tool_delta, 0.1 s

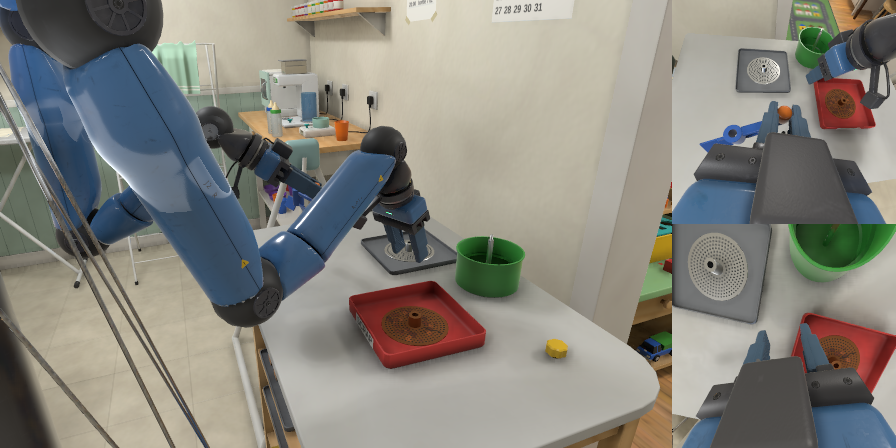R 133 384 782, 26 94 23, 67 -1 -74, 46. L -50 281 850, 80 59 12, 15 0 -99, 19. Base. Camera 476, -1 39 92, 100 2 0

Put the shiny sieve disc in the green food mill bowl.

R534468513503500494500 L500500500500500500481 B500500500
